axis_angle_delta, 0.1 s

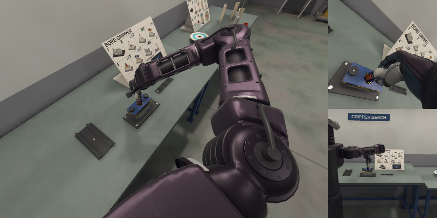R 502 -178 150, 0 0 -100, 100 4 0, 22, tips 13 21 104, 20 55 105, 5 55 105, -9 36 47, -18 35 43. Base. Camera 108 -45 612, 45 -33 -83, -60 -80 0

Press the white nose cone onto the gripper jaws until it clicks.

position: 0.0 0.0 -0.4; rotation: -0.56 0.54 0.64 0.1; gripper: 0.7; thumb: 0.0 1.6 -0.4; index: -0.1 -0.6 -0.2; middle: 0.0 -0.8 -0.3; ring: 0.0 0.0 0.0; little: 0.1 -0.1 0.1
base: 0.0 0.0 0.0
